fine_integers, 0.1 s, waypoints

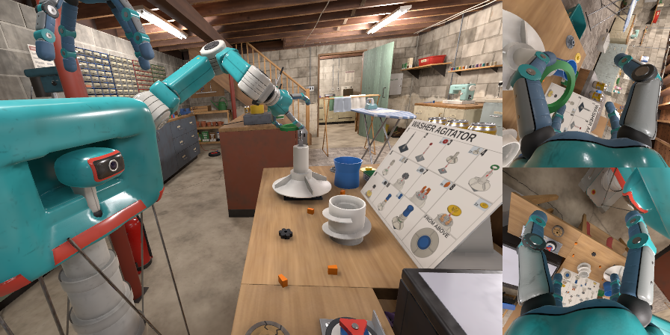R 287 -49 444, 0 0 -100, 0 100 0, 126, tips 0 -73 123, 72 0 123, 0 72 123, -72 0 123. L 458 488 307, 37 79 -48, -50 61 62, 104, tips 0 57 123, 60 0 123, 0 -60 122, -57 0 123. Base. Camera 588 -310 380, -34 89 -30, 94 33 -8
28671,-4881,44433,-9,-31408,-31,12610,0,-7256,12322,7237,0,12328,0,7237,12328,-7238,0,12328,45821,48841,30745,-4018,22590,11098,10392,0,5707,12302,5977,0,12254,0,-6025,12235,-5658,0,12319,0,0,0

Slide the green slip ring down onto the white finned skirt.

28693,-4852,44456,-9,-31415,-20,12610,0,-7253,12323,7235,0,12329,0,7235,12329,-7235,0,12329,47882,53087,30252,-4079,22450,11303,8853,0,5690,12351,2176,0,11855,0,-2425,12035,-5713,0,12275,0,2,-3
